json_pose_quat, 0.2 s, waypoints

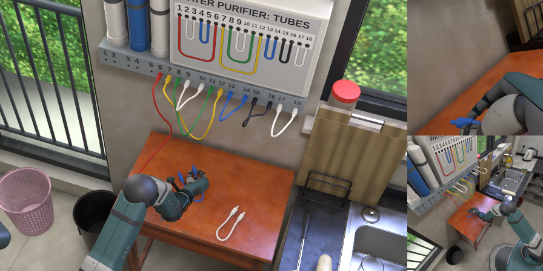R 711 -37 43, 76 50 -41, 54 -84 -1, 2, tips 15 35 125, 16 60 126, 7 45 63. Base. Camera -333 -455 1649, 59 22 -78, 40 -91 4
{"arm": {"position": [0.711, -0.037, 0.043], "rotation": [0.157, -0.807, -0.237, -0.518], "gripper": 0.002, "thumb": [0.015, 0.035, 0.125], "index": [0.016, 0.060, 0.126], "middle": [0.007, 0.045, 0.063]}, "base": [0.000, 0.000, 0.000]}

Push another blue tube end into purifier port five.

{"arm": {"position": [0.693, -0.034, 0.064], "rotation": [0.136, -0.801, -0.263, -0.520], "gripper": 0.000, "thumb": [0.016, 0.049, 0.121], "index": [0.018, 0.047, 0.122], "middle": [0.006, 0.045, 0.063]}}
